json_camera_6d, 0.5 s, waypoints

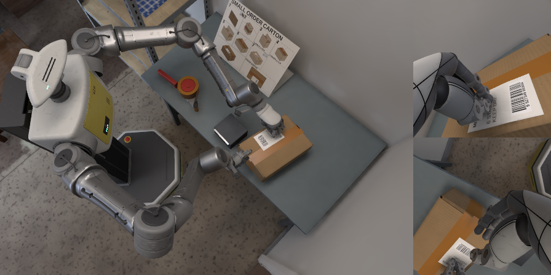R 163 70 1191, 78 -37 51, -29 52 81, 24, tips 15 31 134, 25 71 135, 6 71 136, -11 71 131. L 294 -20 1301, 30 50 82, -68 -48 55, 0, tips 19 -51 130, 26 -59 137, 6 -48 131, -11 -56 132. Base. Camera 1374, -7 -32 -95
{"right": {"position": [0.163, 0.070, 1.191], "rotation": [0.559, 0.774, -0.298, -0.285, 0.517, 0.807], "gripper": 0.024, "thumb": [0.015, 0.031, 0.134], "index": [0.025, 0.071, 0.135], "middle": [0.006, 0.071, 0.136], "ring": [-0.011, 0.071, 0.131]}, "left": {"position": [0.294, -0.020, 1.301], "rotation": [-0.664, 0.722, -0.194, -0.685, -0.483, 0.546], "gripper": 0.000, "thumb": [0.019, -0.051, 0.130], "index": [0.026, -0.059, 0.137], "middle": [0.006, -0.048, 0.131], "ring": [-0.011, -0.056, 0.132]}, "base": [0.000, 0.000, 0.000]}

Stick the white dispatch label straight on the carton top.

{"right": {"position": [0.163, 0.070, 1.190], "rotation": [0.558, 0.774, -0.299, -0.284, 0.517, 0.807], "gripper": 0.024, "thumb": [0.015, 0.031, 0.134], "index": [0.025, 0.071, 0.136], "middle": [0.006, 0.071, 0.136], "ring": [-0.011, 0.071, 0.131]}, "left": {"position": [0.242, 0.012, 1.294], "rotation": [-0.665, 0.721, -0.193, -0.685, -0.488, 0.541], "gripper": 0.000, "thumb": [0.024, -0.073, 0.118], "index": [0.020, -0.036, 0.126], "middle": [0.006, -0.046, 0.131], "ring": [-0.011, -0.056, 0.132]}, "base": [0.000, 0.000, 0.000]}
